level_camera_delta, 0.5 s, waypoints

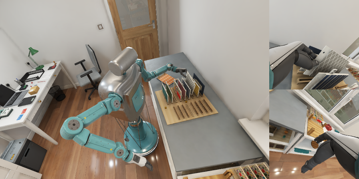R -136 913 266, 0 100 0, 93 0 -38, 96, tips 15 -12 123, 21 106 124, 4 106 125. L 358 928 1067, 19 25 -95, -98 1 -20, 0, tips 15 -40 123, 21 -52 126, 1 -51 124. Base. Camera 1076, -14 68 72, 98 20 0

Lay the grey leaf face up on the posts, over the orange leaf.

R500500500 L472436562463490507500t505464478i497527484m504512493 B500500500
